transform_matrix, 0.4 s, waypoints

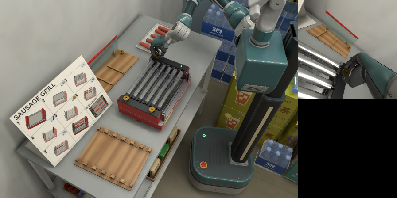R 474 -160 130, 0 1 -100, 91 -42 0, 19, tips 14 30 124, 21 65 125, 4 64 125, -13 61 121, -27 63 109. Base. Camera 382 954 1196, 8 -61 -79, -99 -13 1
matrix: 0.423 0.906 0.001 0.474 0.906 -0.423 0.006 -0.160 0.006 -0.002 -1.000 0.130; gripper: 0.019; thumb: 0.014 0.030 0.124; index: 0.021 0.065 0.125; middle: 0.004 0.064 0.125; ring: -0.013 0.061 0.121; little: -0.027 0.063 0.109
base: 0.000 0.000 0.000

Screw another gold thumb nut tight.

matrix: 0.977 0.212 -0.001 0.475 0.212 -0.977 -0.003 -0.160 -0.001 0.003 -1.000 0.131; gripper: 0.005; thumb: 0.016 0.047 0.118; index: 0.020 0.055 0.122; middle: 0.004 0.061 0.124; ring: -0.013 0.062 0.121
